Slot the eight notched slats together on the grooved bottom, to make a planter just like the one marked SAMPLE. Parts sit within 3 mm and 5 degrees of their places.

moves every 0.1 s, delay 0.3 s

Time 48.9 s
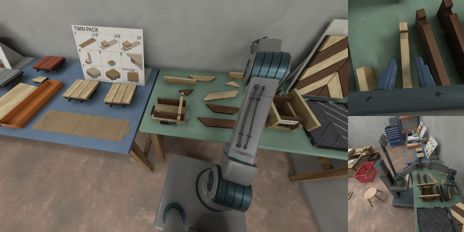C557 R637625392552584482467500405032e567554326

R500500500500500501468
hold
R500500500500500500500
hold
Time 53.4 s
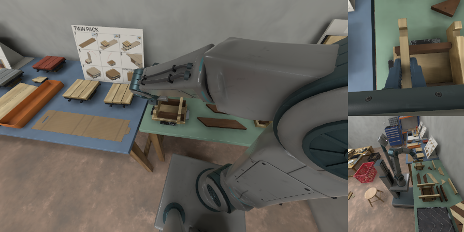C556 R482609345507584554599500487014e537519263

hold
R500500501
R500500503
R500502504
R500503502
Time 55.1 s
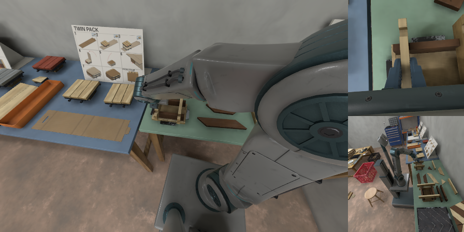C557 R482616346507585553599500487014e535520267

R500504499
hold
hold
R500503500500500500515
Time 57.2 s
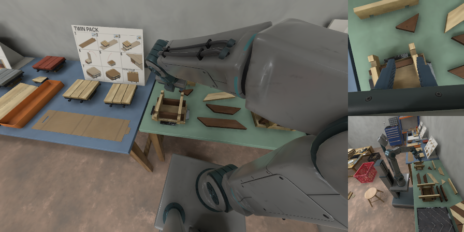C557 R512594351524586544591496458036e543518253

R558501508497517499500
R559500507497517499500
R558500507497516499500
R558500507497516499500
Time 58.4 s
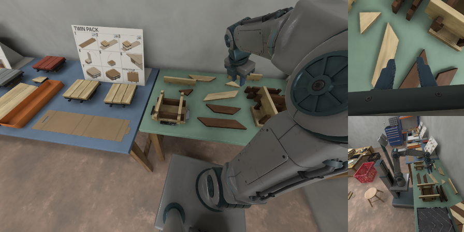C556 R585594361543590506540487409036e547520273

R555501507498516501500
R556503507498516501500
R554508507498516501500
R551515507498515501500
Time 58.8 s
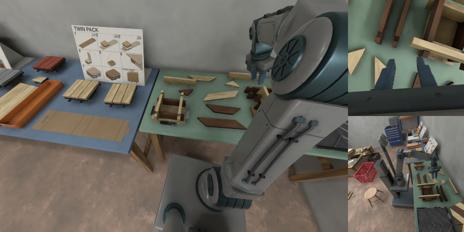C557 R609595364541591492518483403036e552525289

R545523506498513501500
R537529505499511501500
R527531504499508501500
R519528502500505500500
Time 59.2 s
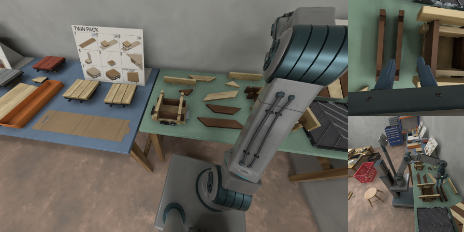C557 R628599367537591481498481402036e562535305

R509521501500503500500
R503514500
R500507500
hold
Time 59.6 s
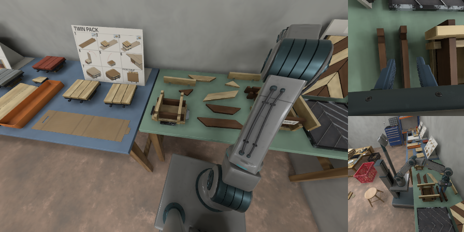C557 R638612369533591477488479403036e568541312

hold
hold
hold
R500505499
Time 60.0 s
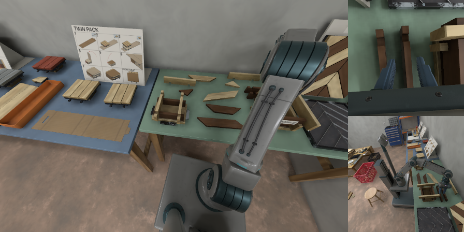C557 R638614369533591476488479403036e568542313

R500510498
R500516497
R500520496
R500521496500499500500
R500518497
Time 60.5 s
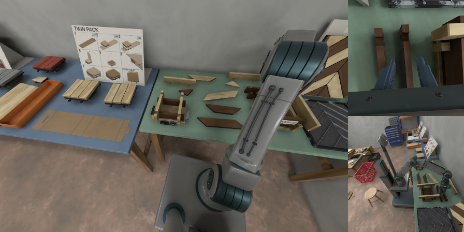C557 R638619368533591476488479403036e568542313

R500512497
R500508498
R500504499
hold
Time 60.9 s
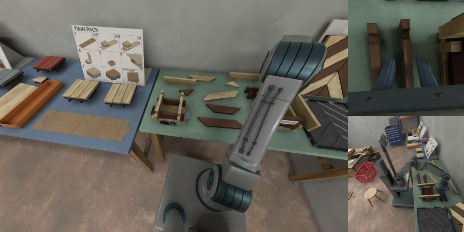C557 R638626366533591476489479403036e568543314

hold
R500499500500500500464
R500500500
hold
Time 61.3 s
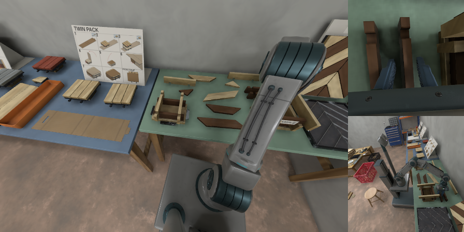C557 R638627366533591477489479403036e569543314

hold
hold
hold
R500494500
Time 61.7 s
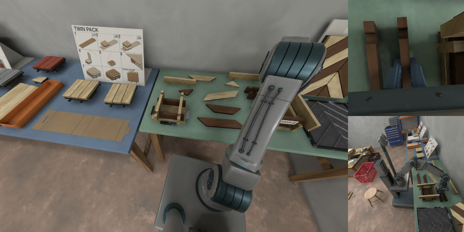C557 R638627366533591476488479403014e569543314

R499486500
R496474500501502500500
R492466501501505500500
R486457503500508500500
R480452504500511500500
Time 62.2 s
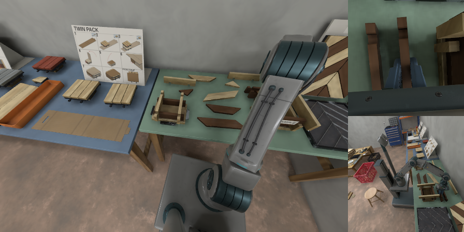C557 R637619366533592477487480403014e568541312

R472452505501514500500
R467456505501517500500
R464464506501519500500e486501505
R463473505501519500500
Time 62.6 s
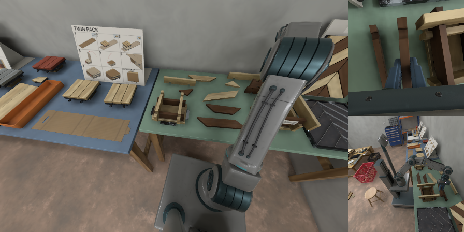C556 R628600368529592472470481406014e564538310

R462484504500520500500
R463492503500520500500
R463498504501520500500
R463499503501520499500
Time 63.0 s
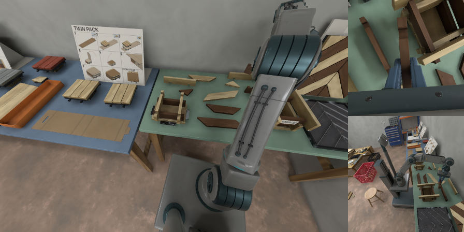C557 R612589370521592467445483418014e559538311

R463500501501520500500
R463500500501520500500
R464500500501520499500
R463500500501520499500
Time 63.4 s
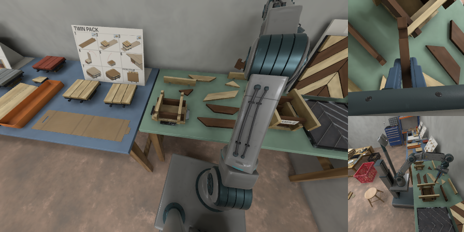C557 R596589370511592463423484438014e554538312

R464500499500520500500
R464500497500520500500
R465500497501520499500
R464499496501520499500
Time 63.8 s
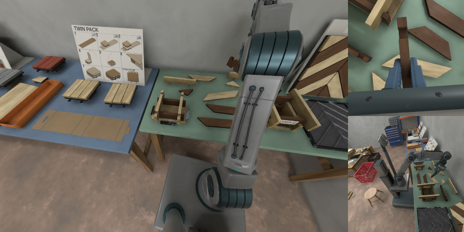C557 R583589370503592462410486459014e549536310

R465499495500520500500
R466500495500520500500
R466500494500520499500
R466499493500519499500e486491485
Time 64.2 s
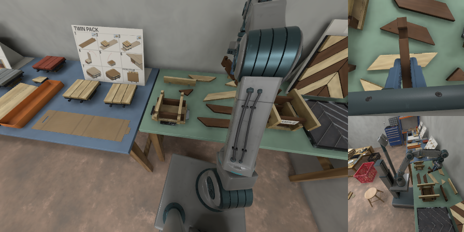C557 R568589368494593463402488487014e544533306

R466499492500519499500
R466500492500520499500
R467500490500520499500
R467499489500520499500
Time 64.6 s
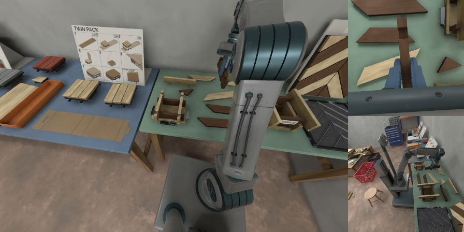C557 R554589365485593466402490515014e539530300

R467499489500520500500
R468500488499520500500
R469500487499520500500
R469499487499520499500
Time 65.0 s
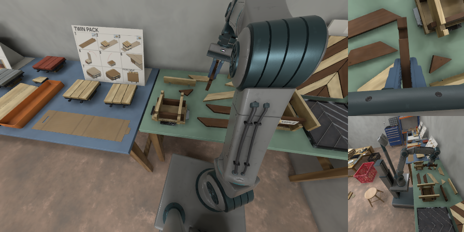C557 R539590361478593472410492543014e537526291

R469499486499520499500
R469499485499520499500
R469499484500520500500
R469499483500520500500
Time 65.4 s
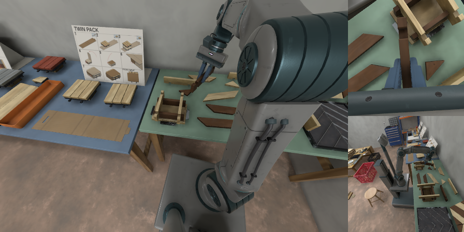C557 R526590355472593477426494567014e537522281

R470500482499519500500
R471500482498519500500
R471499481499520500500
R471499480499520500500
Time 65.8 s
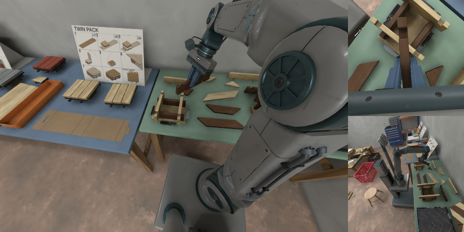C557 R512590347467593486452496587014e540520270

R471499478499520500500
R471500479499520500500
R472502478499520500500
R474506478498519500500
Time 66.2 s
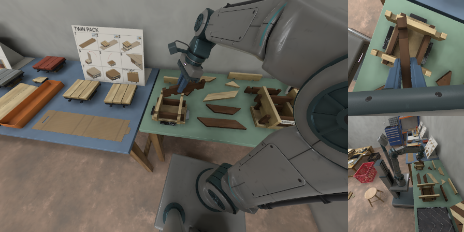C557 R499590338464593495479497598014e546518259

R478514480498516501500
R482520483499513501500
R487524487500510500500
R491525491500507500500
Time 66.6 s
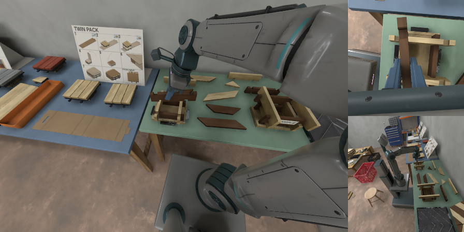C556 R490593330464593501502499600014e550518253

R495521496
R498514499
R500506500
R501502500
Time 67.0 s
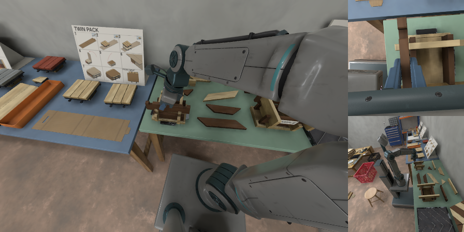C557 R486603326464593505513500599014e550518252

hold
hold
R500500500
R500502500500501499500
R500504501499501499500
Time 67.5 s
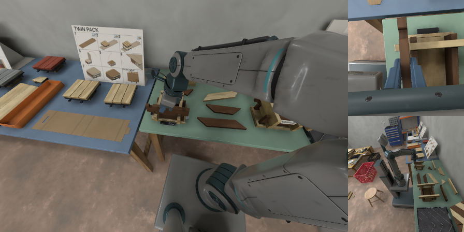C557 R486605326464593505513500599014e550518252

R501505501
R501505501
R500504500
R500505500
R500505500
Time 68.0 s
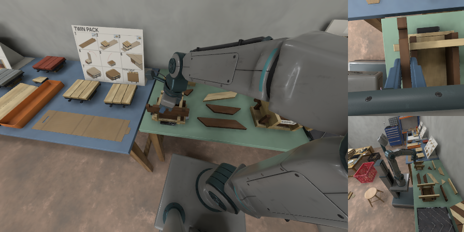C557 R486607326465594504514500599014e549518253

R500505500
R500505500
R500505499
R500505499
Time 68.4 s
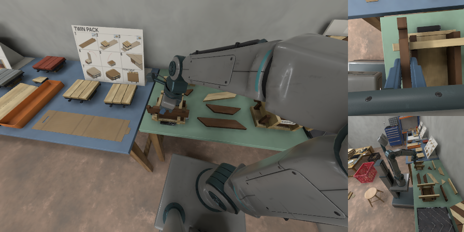C557 R486609326465594505513500599014e548518254

R500505500
R500505500
R500505500
R501505500
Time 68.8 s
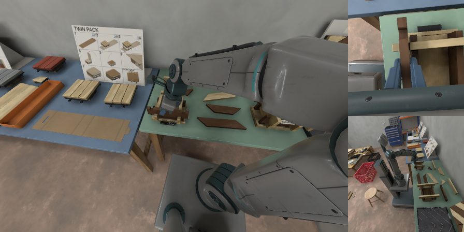C557 R486611326465594504513500599014e547518255

R501505500
hold
R501504500500500499500
hold
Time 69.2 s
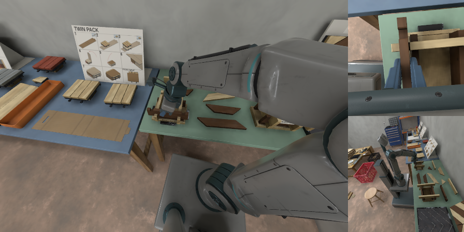C556 R486613326464593505513500599014e547518256

hold
R500503500500500499511
R500502500500500499518
hold
R500499500
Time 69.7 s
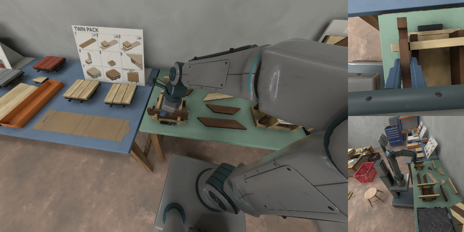C556 R486613326465594505513500599031e547518255

R501495500
R501489500
R500480500
R501474501
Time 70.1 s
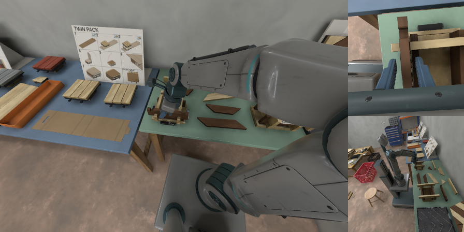C557 R486612326465594505513500599032e547518255

R507474502499500499500e510501494
R514477505499500498500
R522485509499500496500
R531493513499500494500
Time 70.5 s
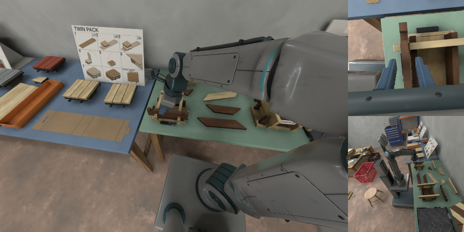C556 R487603327466594505513500599032e550518252

R540499516499500491500
R548500519499500490500
R552501521499500489500
R555501522498500489500
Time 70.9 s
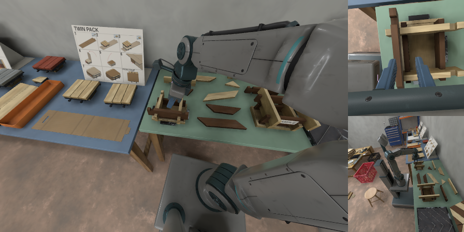C557 R499599332474596503513500599032e551518252

R555501522498500489500
R555500521499499489500
R555500521499499488500
R555500522499500488500
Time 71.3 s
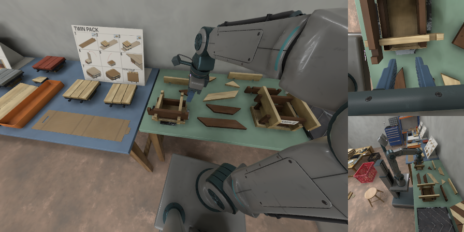C557 R522599341489599501513500599032e548518257

R555501523498500489500
R555500522498500489500
R555500522499500488500
R554500521499500488500
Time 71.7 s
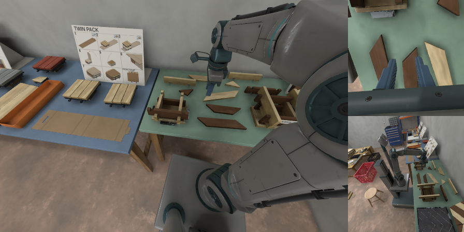C556 R545599350504600499512500599032e544519265

R555500522499500489500
R555500522499500489500e492508531
R555499522499499488500
R554499522499499488500
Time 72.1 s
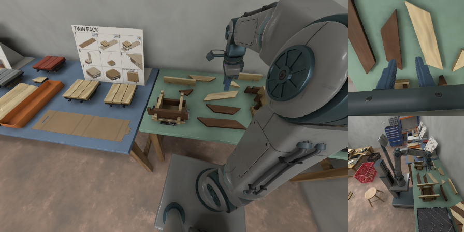C557 R568599360520598497512501599032e541521277

R555499522499500488500
R555499522499500489500
R552503522499499489500
R550509521500499489500
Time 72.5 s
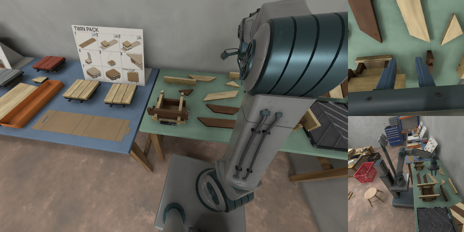C557 R594598370538593495512501599032e539526291

R544516518500500490500
R536521515500500492500
R526525512500499495500
R517525508500499496500
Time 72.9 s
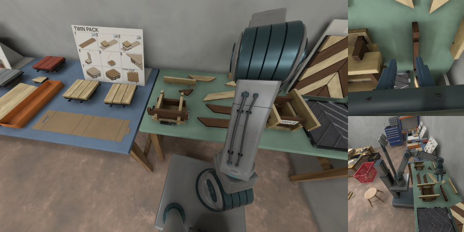C557 R614603378550586494512500599032e541533305

R508521504
R502515502
R500507500
hold
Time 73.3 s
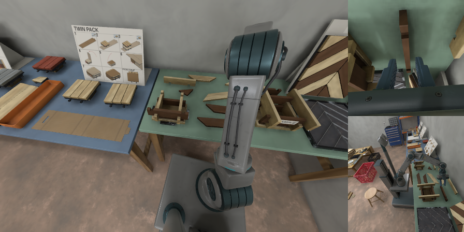C557 R620612381554584494511500599032e543538313

R499500500
hold
hold
hold
R503506499
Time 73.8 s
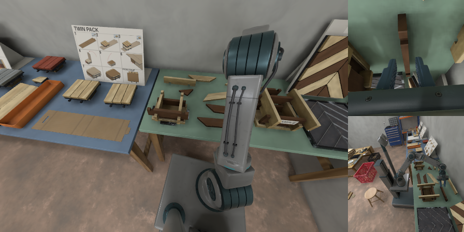C557 R620614381554584494511500599032e543539313

R507512498
R512518498
R515520498
R517521498
R516518498
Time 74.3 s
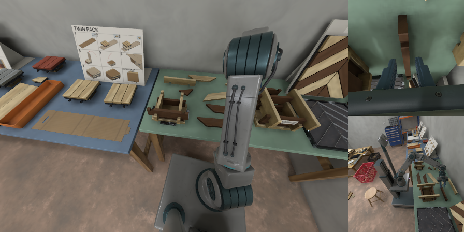C557 R623618381554584494511500599032e544540315

R512513498
R507508498
R503503499
hold
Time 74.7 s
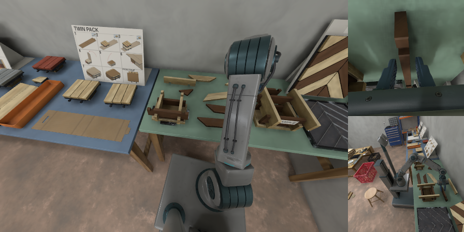C557 R629626380554584494511500599032e547543319

hold
R500500500500500500468
hold
R501501500
hold
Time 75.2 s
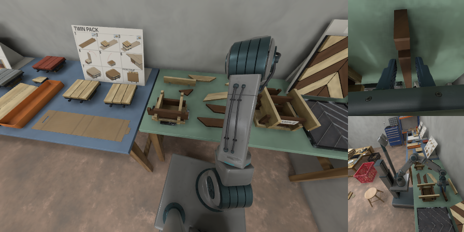C557 R630626380554584494511500599032e547543319

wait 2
R500494500
R500486500
R498475499500499500500
R495467499500496500500
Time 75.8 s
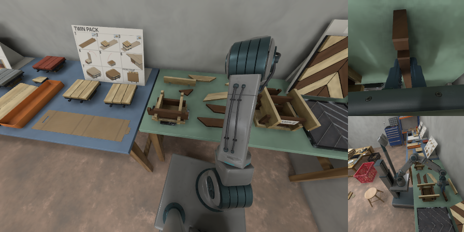C557 R630626380554584494511500599014e547543319

R490460499500493500500
R485458499500490500500
R480464499500486500500
R477473498500483500500
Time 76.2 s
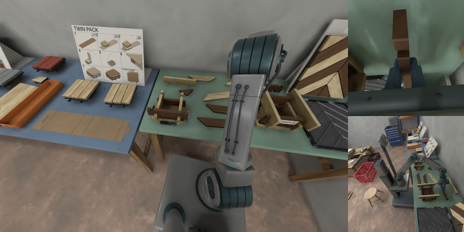C557 R628615379554584496507500600014e547538312

R474483498500482500500
R473491498500481500500
R472497498500480500500
R472499497500480500500
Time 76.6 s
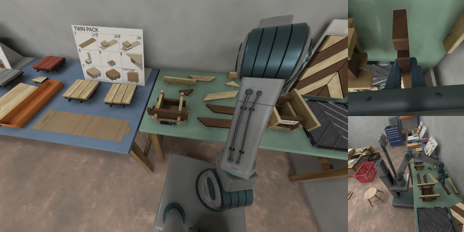C556 R618601378553584510483500598014e544529299

R471500498500481500500
R471500497500481500500
R471500497500480500500
R471499497500480500500
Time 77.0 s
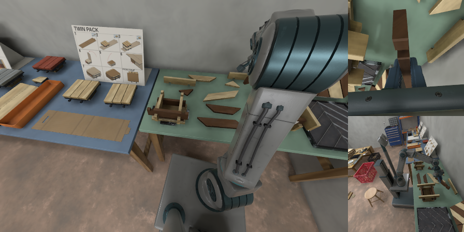C557 R608600378549584523458500591014e544524286

R471499497500481500500
R471500497500481500500
R471500497500480500500
R471500497500480500500
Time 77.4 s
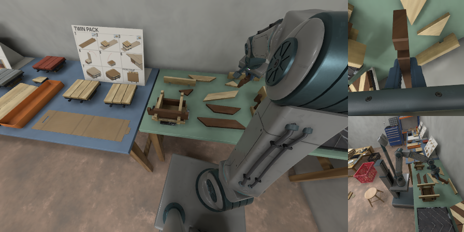C557 R596600376541584536434500575014e545521275

R471499496500481500500
R470499496500481500500
R470500496500480500500
R470500496500480500500
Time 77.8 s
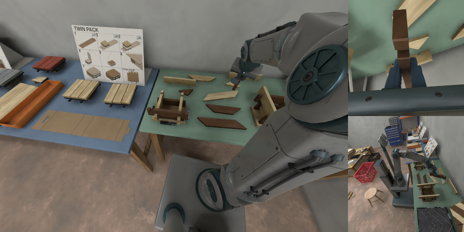C557 R582600375528584547414500550014e547519267

R470500496500480500500
R470500496500480500500
R470500495500480500500
R471499495500481500500
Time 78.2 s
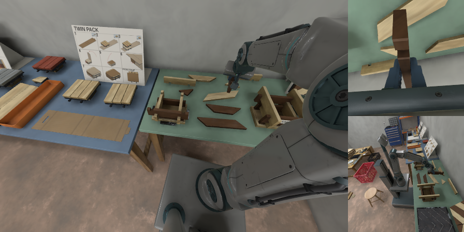C557 R569600373513584553403500524014e548519261

R470500495499481500500
R470500495499480500500
R470500495500480501500
R470500494500480501500
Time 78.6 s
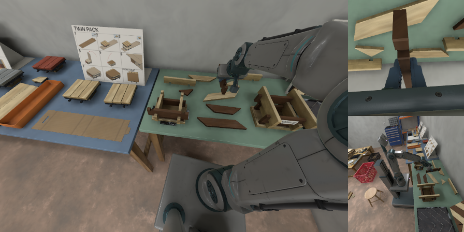C557 R558600371500584555400500499014e548518257

R470500494500480500500
R471499494500480500500
R471499494500480500500
R470500494500480500500
